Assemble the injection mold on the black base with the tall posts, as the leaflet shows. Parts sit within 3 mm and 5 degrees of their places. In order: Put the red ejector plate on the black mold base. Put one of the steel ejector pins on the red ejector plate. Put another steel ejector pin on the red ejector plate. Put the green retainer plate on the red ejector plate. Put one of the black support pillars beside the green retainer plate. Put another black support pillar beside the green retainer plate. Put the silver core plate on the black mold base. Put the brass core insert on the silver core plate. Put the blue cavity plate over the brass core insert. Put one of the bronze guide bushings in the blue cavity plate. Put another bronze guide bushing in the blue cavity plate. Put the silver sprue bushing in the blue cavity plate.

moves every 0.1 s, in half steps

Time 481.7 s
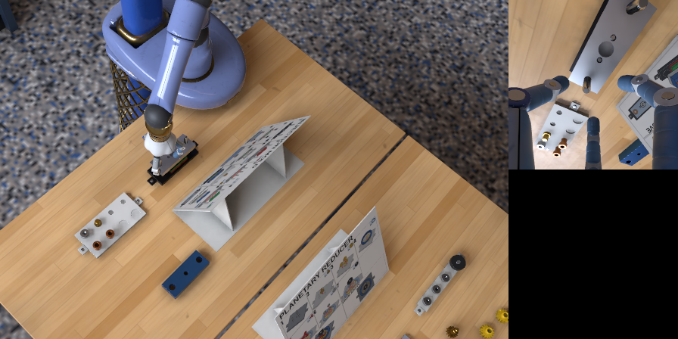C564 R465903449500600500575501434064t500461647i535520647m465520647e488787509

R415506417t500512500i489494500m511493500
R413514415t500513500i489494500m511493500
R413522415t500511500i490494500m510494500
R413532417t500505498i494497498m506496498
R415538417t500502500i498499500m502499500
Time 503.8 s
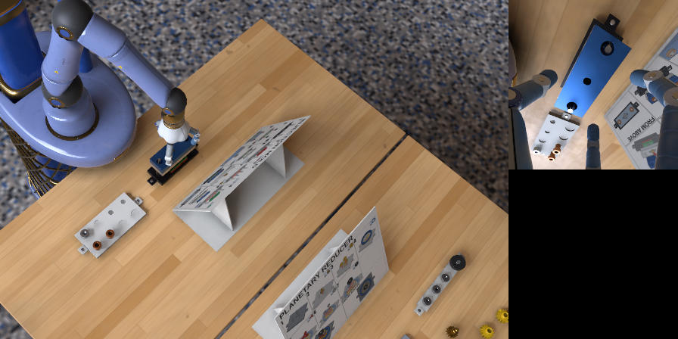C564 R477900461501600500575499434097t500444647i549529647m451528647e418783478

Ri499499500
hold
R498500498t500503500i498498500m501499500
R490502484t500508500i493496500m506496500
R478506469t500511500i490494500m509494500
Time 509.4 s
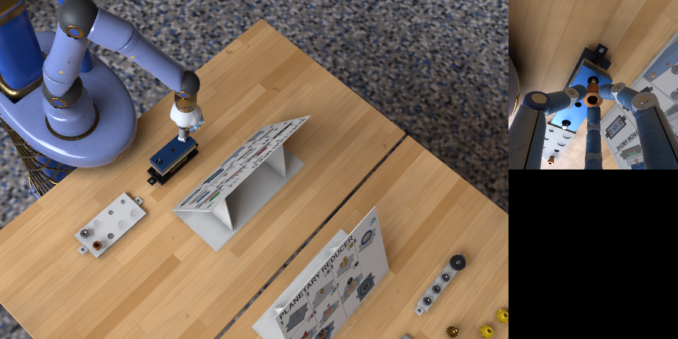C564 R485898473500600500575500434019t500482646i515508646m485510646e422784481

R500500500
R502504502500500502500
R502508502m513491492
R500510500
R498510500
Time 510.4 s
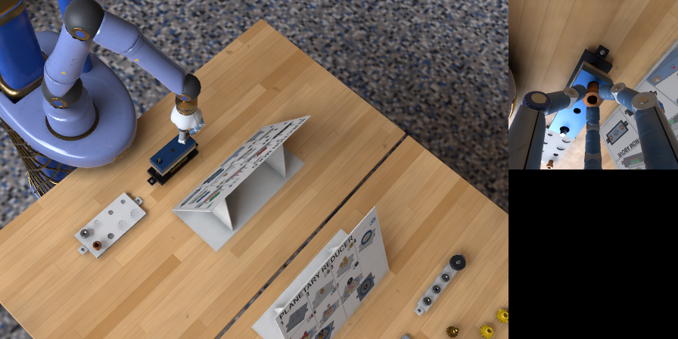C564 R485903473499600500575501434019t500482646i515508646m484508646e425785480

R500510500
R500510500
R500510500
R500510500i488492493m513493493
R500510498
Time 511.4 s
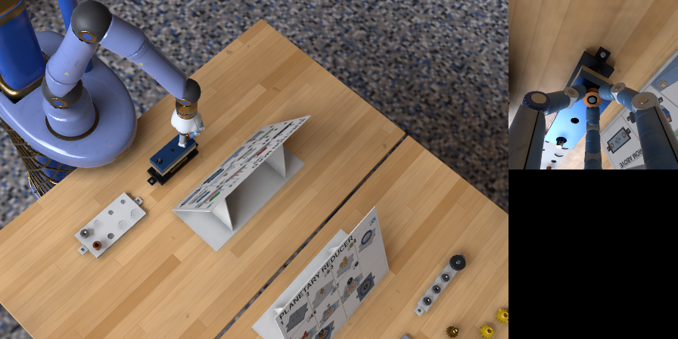C564 R485908473499600500575501434019t500482646i515508646m484509646e429786480

hold
hold
Rt500506498i494496497m507496497
Rt500501500i499500500m501500500
Rt500499500i501500500m499500500
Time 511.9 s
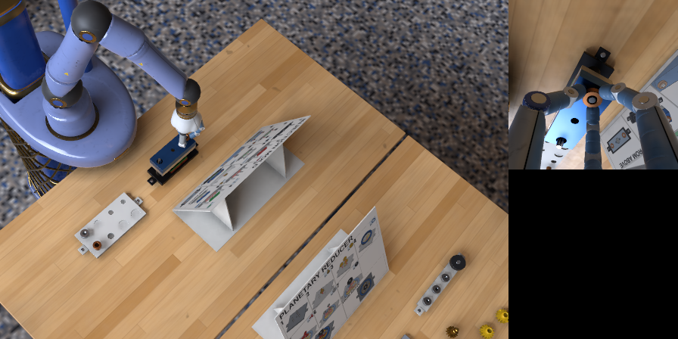C564 R485908473499600500575500434021t500481647i515509647m483509647e429786480

Rt500498500i501501500m499501500
R500498498t500498499i502501499m499501499
R498492498t500497500i503501500m498501500
R493480491t500495500i506504500m496503500
R485470480
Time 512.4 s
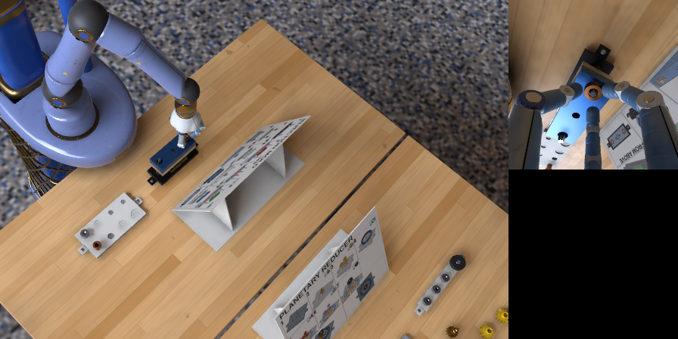C564 R484905472499600500575500434031t500476647i520511646m480511646e427786480

R465468452m497502500
R446474425
R435482408
R430490399
R428498397
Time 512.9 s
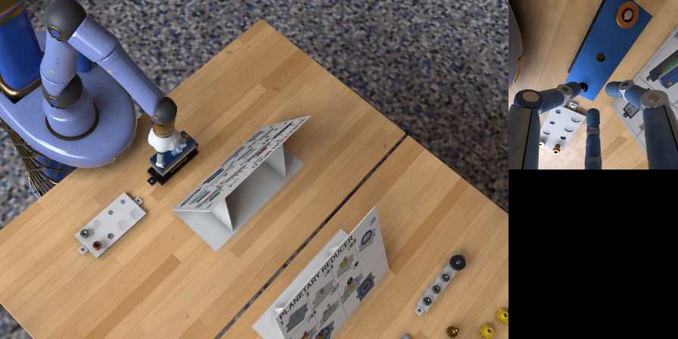C564 R469900450500600500575500434036t500474647i522513646m478513646e415782477

R426504396
R428510397
R428516398
R428522398
R428528397498502500500
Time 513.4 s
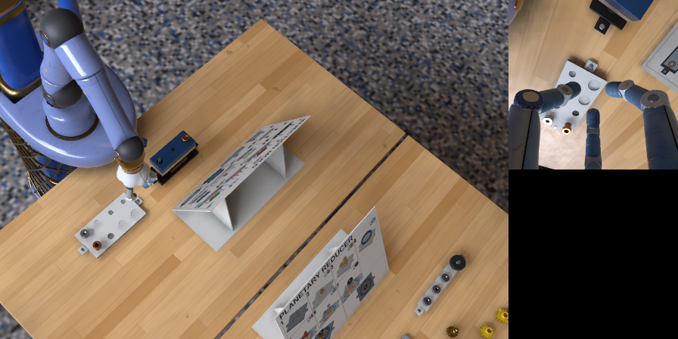C564 R449904423500600501575501434036t500474647i522513646m478513646e413783470

R430534397
R430538399
R432544401
R433548403
R438552410
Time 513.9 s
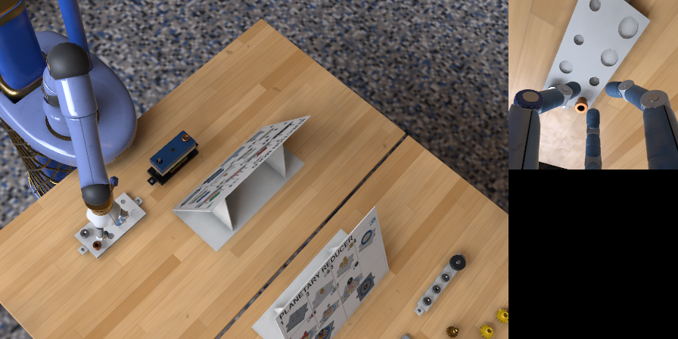C564 R431915397500600501574501433036t500474647i522513646m478513646e419789452

R447554423
R465548450
R483540475
R495524491
hold
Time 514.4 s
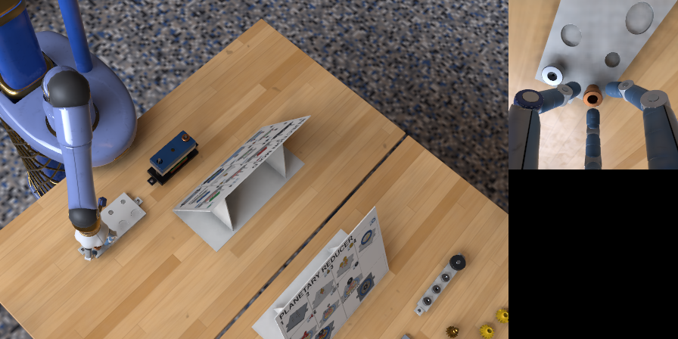C564 R424925388500600500574501433036t500474647i522513646m478513646e420797438

hold
hold
Rt500505500i496498500m504498500
hold
Rt500505500i496498500m504498500
Rt500505500i496498500m504498500
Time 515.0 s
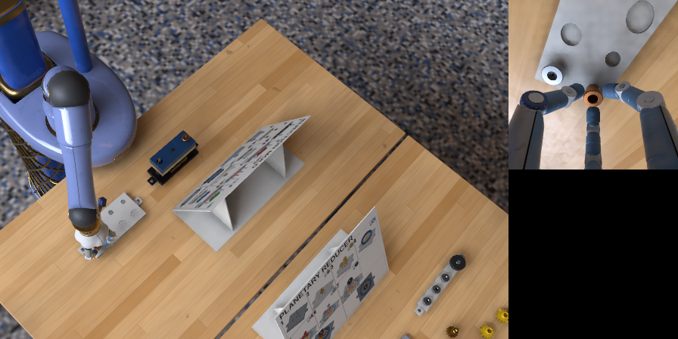C564 R424925388500600500574500433026t500480647i518511646m481511646e420797438

Rt500505500i496498500m504498500
Rt500505500i496498500m504498500
Rt500501499i499499499m501499499
Rt500505498i494496497m506496497
Rt500509495i489493494m511493494
Rt500511495i487492493m514492493
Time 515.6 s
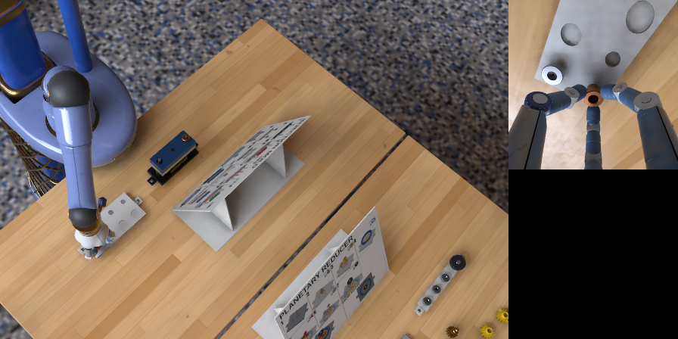C564 R424925388499600500574500433021t500483647i516509646m484510646e420797438

R500490500
R502476500
R510458514i487494493
R523444536m512492493
R537440562
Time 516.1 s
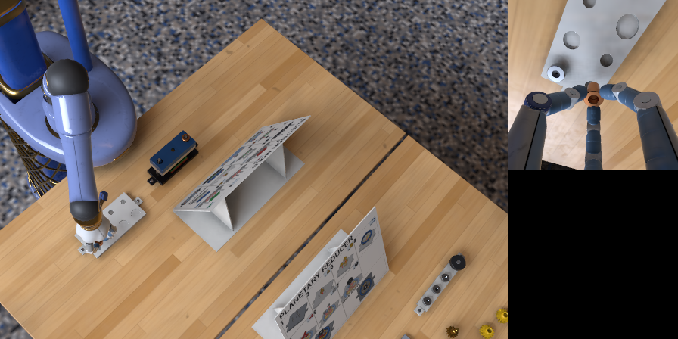C564 R426919390500600500574500433020t500483646i516509646m484510646e418792445

R552446586
R564456600
R567464607502498500500
R569468609
R569468609
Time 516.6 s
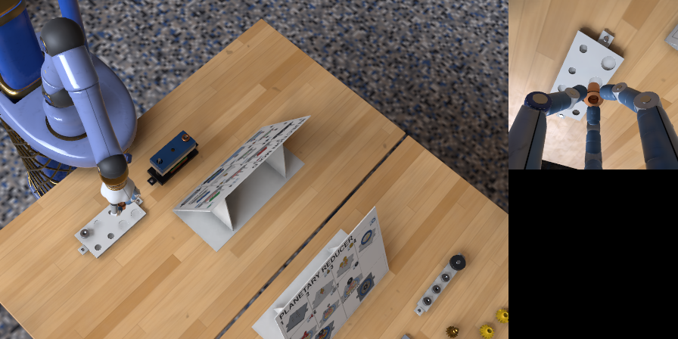C564 R441906414499600499575500434019t500483646i516509646m484509646e414783466

R569468609
R569468609
R566472605
R561478596
R550488576
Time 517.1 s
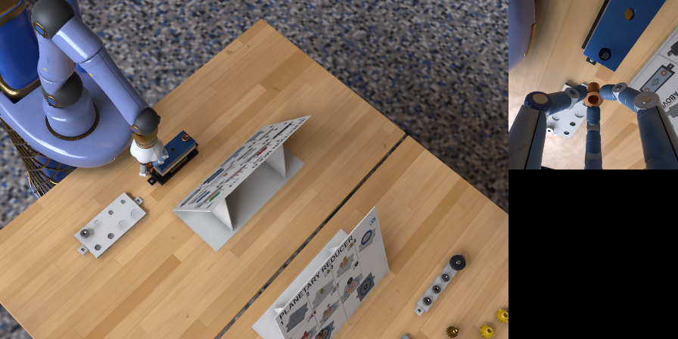C564 R461897444499600499575500434019t500483646i516509646m484509646e408781477

R535500552
R518506529
R508504511
hold
R500500500i487495494m512491493
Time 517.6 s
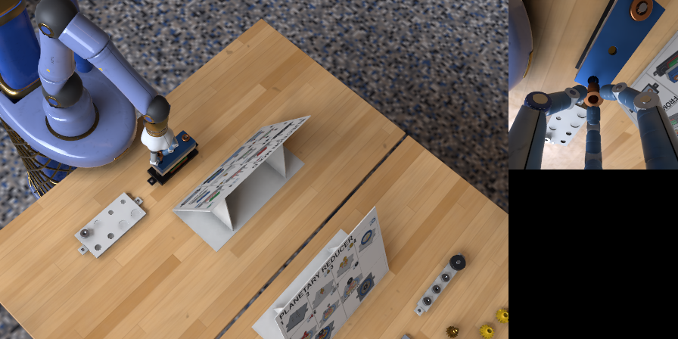C564 R466898452500600500575500434019t500483646i516509646m484509646e410781478

hold
R500500500
R500504500
R500508500
R500510500
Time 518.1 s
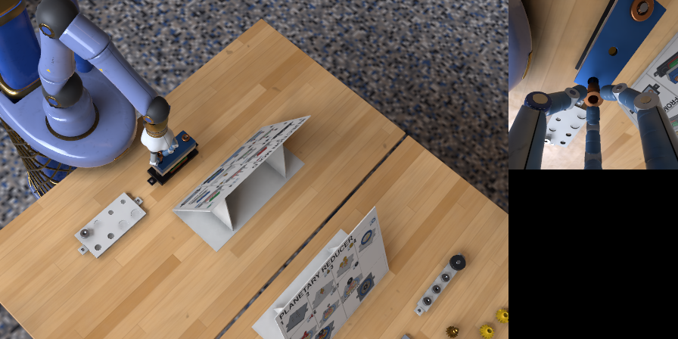C564 R466899452500600500575500434019t500483646i515509646m484509646e411781478

R500510500
R500510500
R500510500
R500510500
R500510500
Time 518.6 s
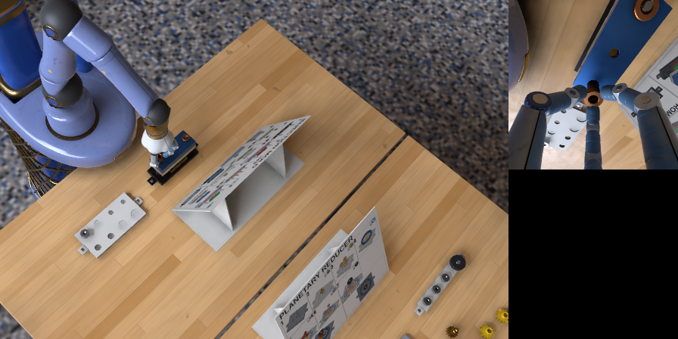C564 R466902452500600500575500434019t500483646i515509646m484509646e413782477

R500510500
R500508500
R500508500
R500512500
R500512500i488493494m513493493
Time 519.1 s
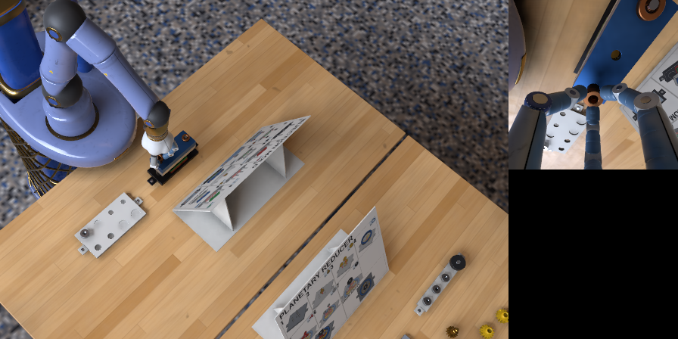C564 R466905452500600500575500434019t500483646i515509646m484509646e415782476

R500510500
R500508500
R500510500
R500510498
R500508498
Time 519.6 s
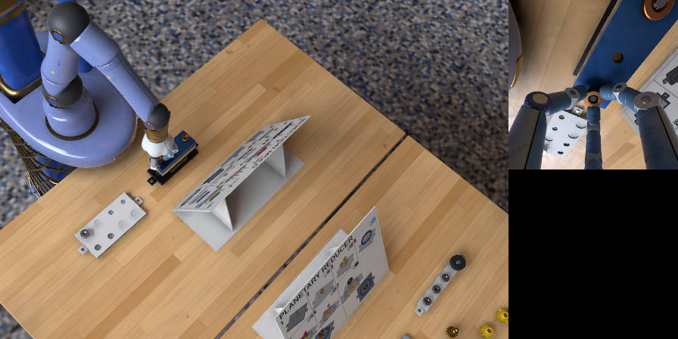C564 R466907452500600500575500434019t500483646i516509646m485509646e417783475

R500504500
R500502500t500511495m511492494
hold
hold
Rt500505498i493497497m506496497
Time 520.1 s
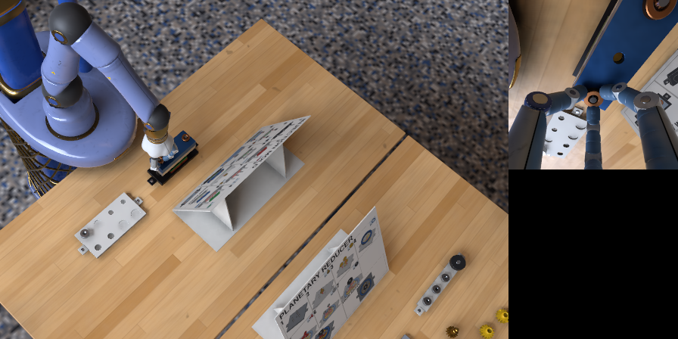C564 R466908452500600500575500434019t500483646i516509646m484509646e418783475

Rt500499500i499500500m501500500
Ri501500500m499501500
Rt500499500i501501500m499501500
R500498500t500498500i502501500m499501500
R500492500t500497500i502502500m498501500
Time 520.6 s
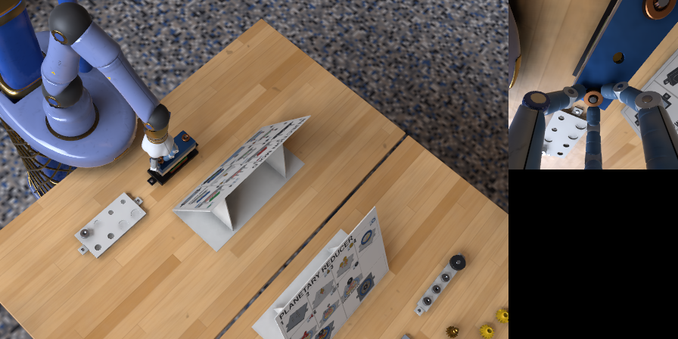C564 R466908452500600500575500434024t500480647i518510646m482511646e417783475

R498476498t500493500i505503500m495503500
R491462491
R468466467
R446482444
R430506425i501501500m499500500
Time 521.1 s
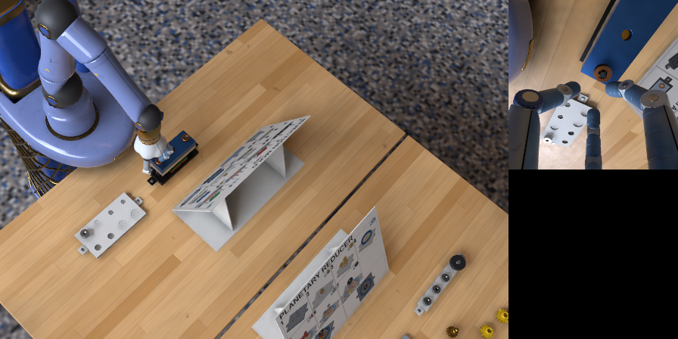C564 R462901447500600500575500434036t500474647i522513646m478513646e409781476

R421524416
R418536411
R416540411
R416540409
R416540409
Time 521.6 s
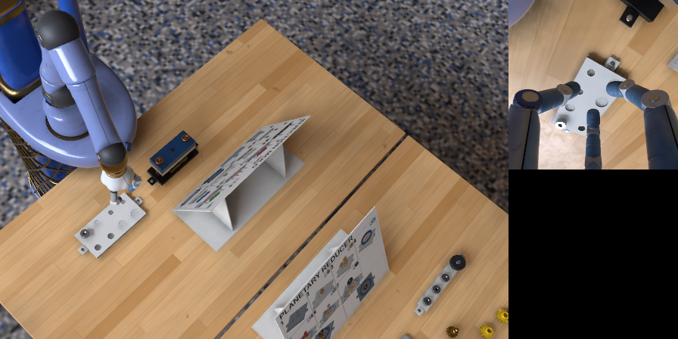C564 R438910422500600501575500434037t500474647i523513646m477513646e412783467

R416542409
R416544411
R421548416
R434552428
R456548453
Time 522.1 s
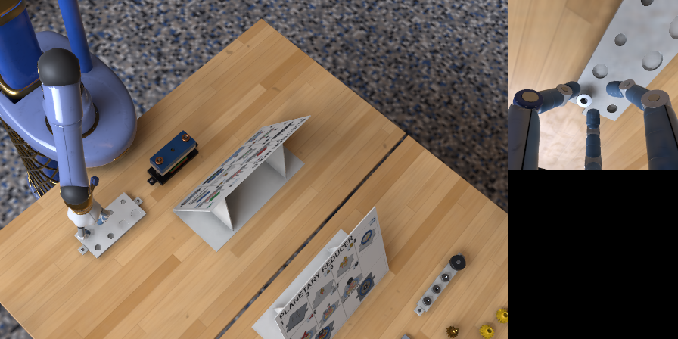C564 R418920402500600501575501434037t500474647i523513646m477513646e414791445

R477540476
R493522493
R498508498
hold
hold
Rt500505500i496498500m504498500
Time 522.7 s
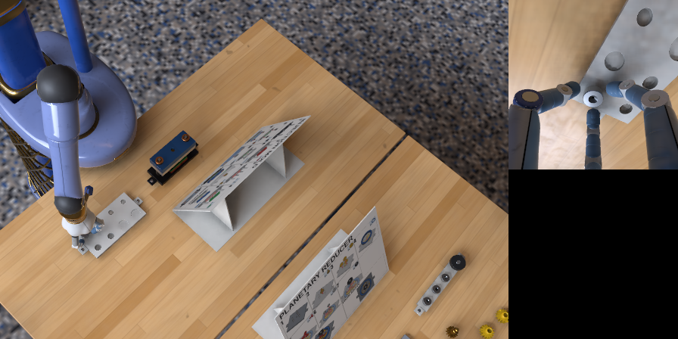C564 R414927397500600500575500434037t500474647i523513646m477513646e414794440

hold
Rt500505500i496498500m504498500
Rt500505500i496498500m504498500
Rt500505500i496498500m504498500
Rt500505500i496498500m504497500
